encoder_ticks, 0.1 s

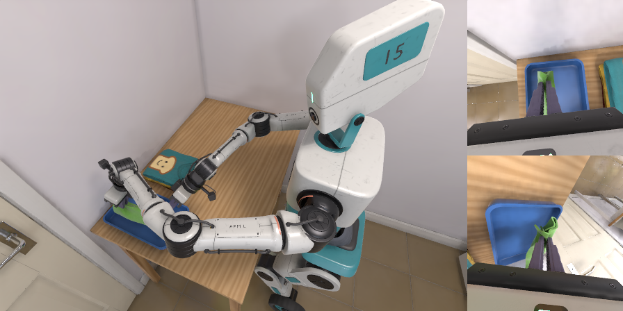R joints 78 -15 -88 64 50 -47 84, 537 301 884, 47 59 -66, -25 80 55, 7. L joints 94 33 -99 56 83 -68 -149, 703 322 886, 38 9 -92, 10 -99 -5, 7. Torso joints 297. Base. Camera 105 548 1662, 31 -60 -74, -90 -44 -1
2938,1879,1046,2775,2617,1510,3008,7,3122,2428,921,2688,2989,1276,352,7,297,0,0,2048

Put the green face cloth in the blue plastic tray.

2915,1868,1045,2752,2596,1533,3028,4,3107,2420,921,2675,2982,1298,324,5,297,0,0,2048
